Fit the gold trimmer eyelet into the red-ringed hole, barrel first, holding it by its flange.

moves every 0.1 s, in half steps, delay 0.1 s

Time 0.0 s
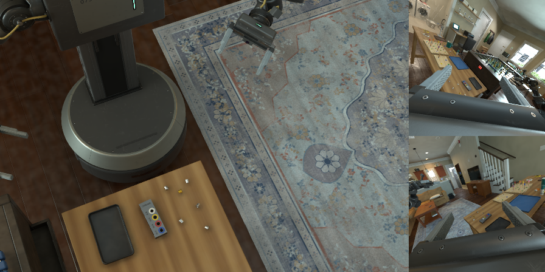C564 R385852404598507480480505402110e293876470 L529831466459509409412470537110e578869566

hold
L496504495502496503500
L492508486508490507500
L483514475513484510500
L477518467518478514500
L474524462521474517500
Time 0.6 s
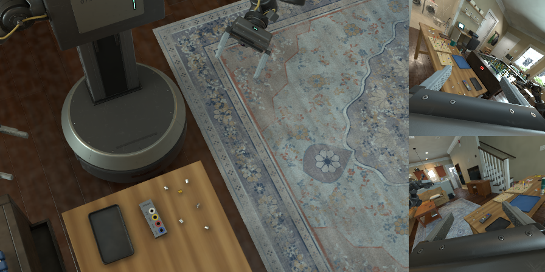C564 R385852404598507480480505402110e293876470 L527833462466513407411464528110e579867563

L472526461522472519500
L472528461523472520500e497426414
L472528461523470520496e498406416
L474528462523470520500e491394416
L472528464523472520491e482394411
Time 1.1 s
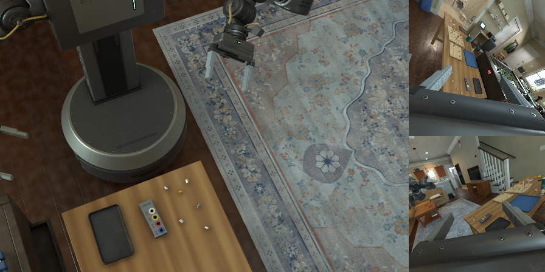C564 R385852404598507480480505402110e293876470 L521840453485526405416446498109e579853543

L472530464523472520500e469388413
L473532465523472520496e461380424
L475532464523472523500e453376435
L476532465523470523495e447386437
L477536467523470523500e439402441
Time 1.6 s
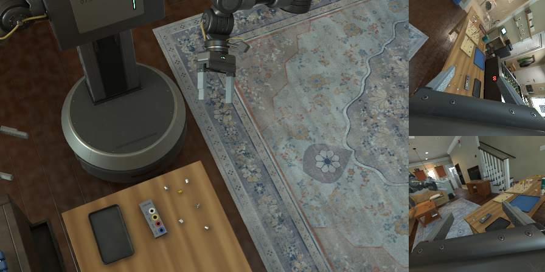C564 R385852404598507480480505402110e293876470 L514847443501542409431435469092e571826523

L474536467523472523495e433416443
L474538467523472523500e437426450
L474538467521472524494e437436455
L476538468521472524500e440444461
L476538468521472524495e440452465
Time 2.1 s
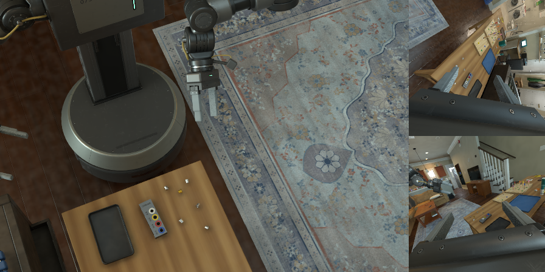C564 R385852404598507480480505402110e293876470 L508856435512559420455432442081e556806510

L476540468521474524500e443458468
L476542468520474525493e444466470
L476542468521474527500e451482469
L477544470521474527493e460506465
L477546470521474527500
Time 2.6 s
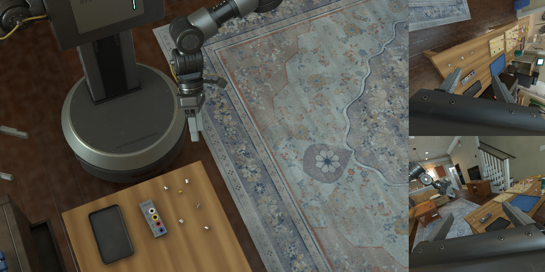C564 R385852404598507480480505402110e293876470 L502867427514575436486437424063e542797502

L477550470520476525492
L480554470521476527500
L480556470521476527491
L480558470522476529500
L480562470521478527488
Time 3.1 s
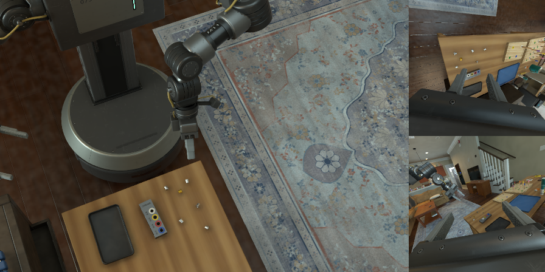C564 R385852404598507480480505402110e293876470 L497880419508588453516452414045e536805492

L481568472522480529500
L482576473522480529493
L483586475525482529500
L486596478525486526500e472572471
L489598483524492525500e469568473
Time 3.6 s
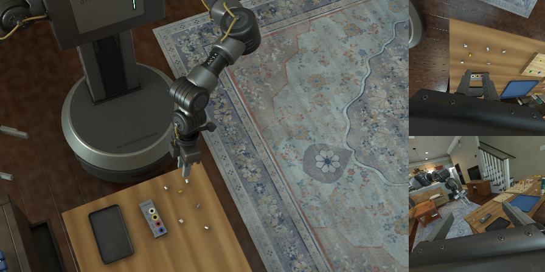C564 R385852404598507480480505402110e293876470 L492898412492595471540477411026e530820484

L492594486520498523500
L495582494515502516500
L498568497511506511500
L497552500509506508500
L497538500505506506500
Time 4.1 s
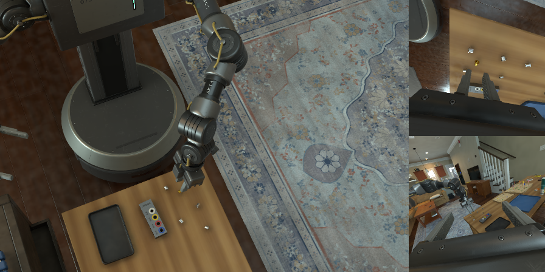C564 R385852404598507480480505402110e293876470 L491919410477596486542497409026e522836478

L498524501502504503500
L501514502501502502500
L501506502
hold
L500500500
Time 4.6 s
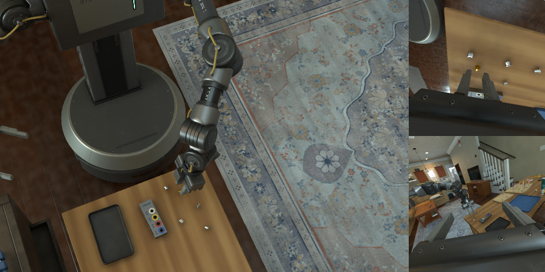C564 R385852404598507480480505402110e293876470 L491924410475596489539500408026e519840477

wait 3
L503504500
L504508502500502500500
L507510502500504500500
L507510502
L504510502500504500500
L504510502
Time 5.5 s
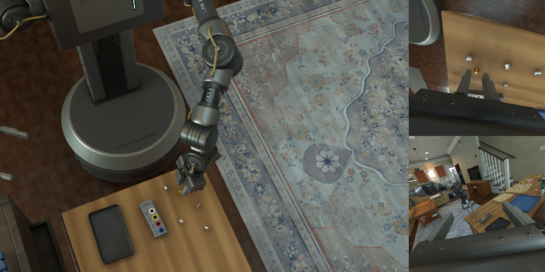C564 R385852404598507480480505402110e293876470 L492925410475596489538500407026e519841477

L503510500
L504512502500502500500
L501512502500504500500
L501512502
L501510502500502500500
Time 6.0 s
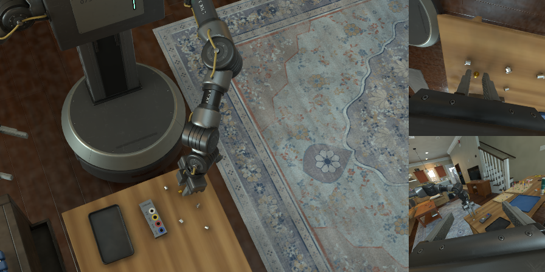C564 R385852404598507480480505402110e293876470 L493928410474596490536500407026e519843477

L501510502500502500500
L500508500
L500508500
L500506500
L500506500
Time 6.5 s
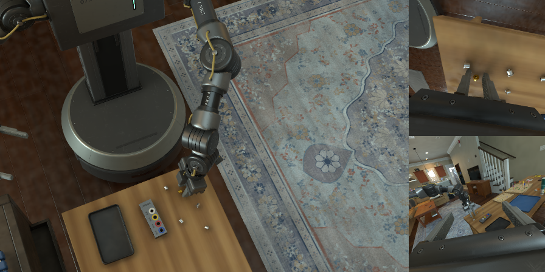C564 R385852404598507480480505402110e293876470 L493930410474596490534500406026e518845477

L500506500
L500500500
hold
hold
hold
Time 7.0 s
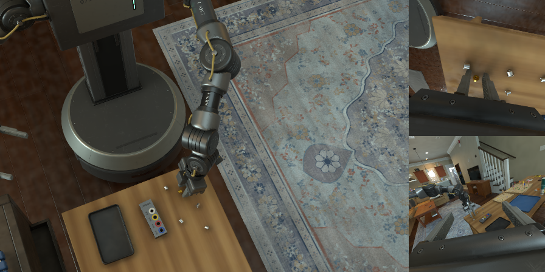C564 R385852404598507480480505402110e293876470 L493931410474596490534500406026e518845477

hold
hold
L501500502500500500496
L501500502500500500491
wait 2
L501500502500500500483
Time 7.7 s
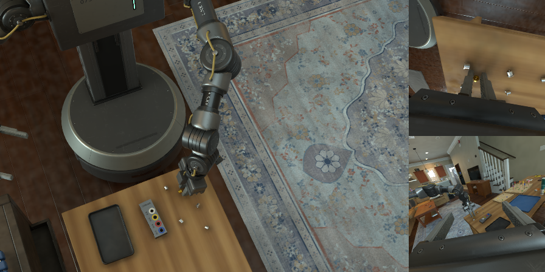C564 R385852404598507480480505402110e293876470 L493931411474596490534500406017e518845477

hold
hold
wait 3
L499486498497506500500
L498474497493512500500
L499466496487520500500
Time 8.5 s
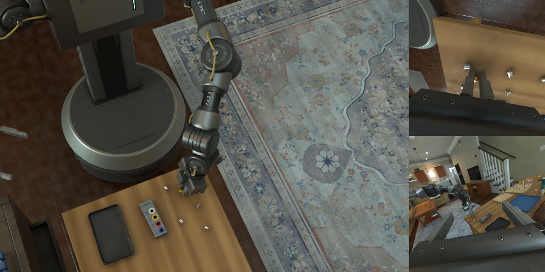C564 R385852403598507480480505402110e293876470 L493930411474596490533499406013e518844477

L498470494482526499500
L497474492478530497500
L494476492475532497500
L495478491475532497500
L494480492475532497500
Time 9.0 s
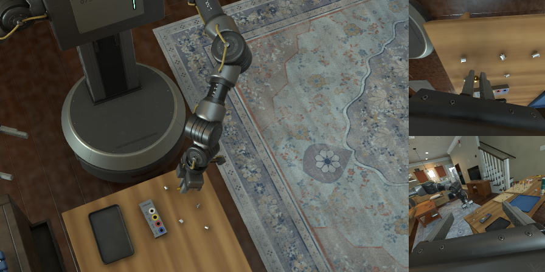C564 R385852404598507480480505402110e293876470 L492923409473594481512484402013e526839480

L493484490475532494500
L494486489474532492500
L491488489474532492500
L493488490474532492500
L491488489474532490500
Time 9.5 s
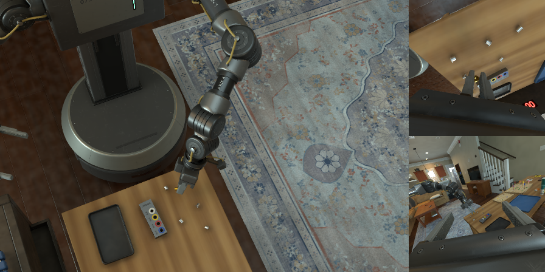C564 R385852404598507480480505402110e293876470 L490919407471591469483463408013e533836483

L491490489473532488500
L491492489473530488500
L493494490474530490500e510488507
L491494489475528487500e505490504
L491494489473528485500
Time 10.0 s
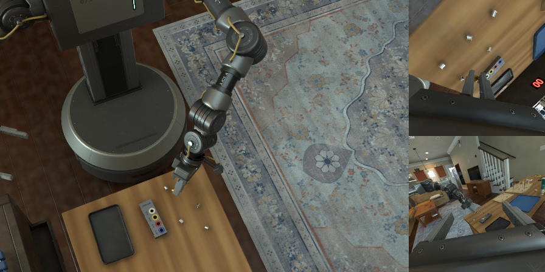C564 R385852404598507480480505402110e293876470 L488917404470585457457448427013e536835485

L488494491473528485500
L491496492473528485500
L491496489474528482500
L491498489474528482500
L490498490474526482500
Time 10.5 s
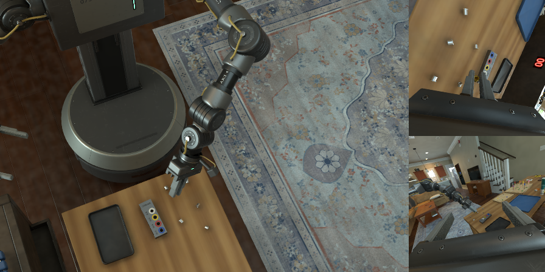C564 R385852404598507480480505402110e293876470 L486916401469579446434442453013e537834486

L491500492474524482500
L490500490474524480500
L490500490473524478500
L490500490473524478500
L490502490473524478500
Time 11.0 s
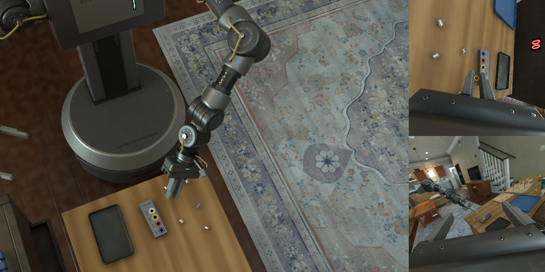C564 R385852404598507480480505402110e293876470 L483916398469571436417447482013e537835486

L490504490473522478500e502522499
L490504490475522477500e499518498
L491504492475520477500e503524500
Re500502500 L491506492473520475500e504530502
Re500500500 L491508492473518475500e501532502
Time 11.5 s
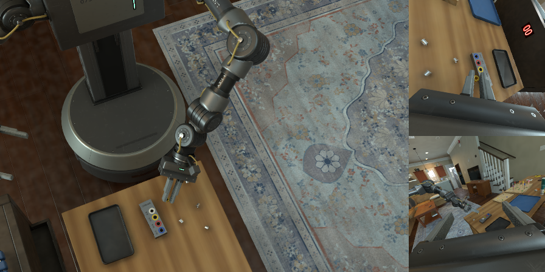C564 R385852404598507480480505402110e293876470 L481917396469562428407464509013e537838485

L493508490476518475500e501534502
L493510490477516477500e502536503
L493510490479514479500
L495510494481512482500
L496508495485510484500e498520501
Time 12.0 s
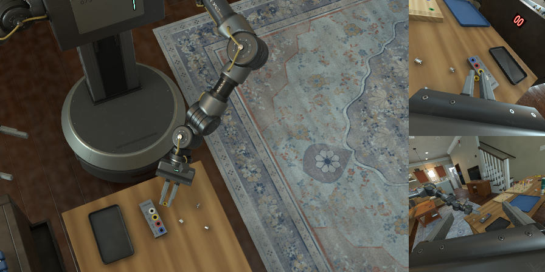C564 R385852404598507480480505402110e293877470 L479919394470553421405488528013e537846486

L498508497490506490500e500522503
L498504497492504493500e500520503
L499502498496502495500
L500502500498502497500
hold
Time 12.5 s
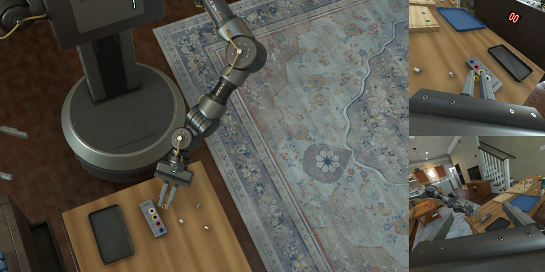C564 R385852404598507480480505402110e294876470 L478921393470549418406499534013e537850486

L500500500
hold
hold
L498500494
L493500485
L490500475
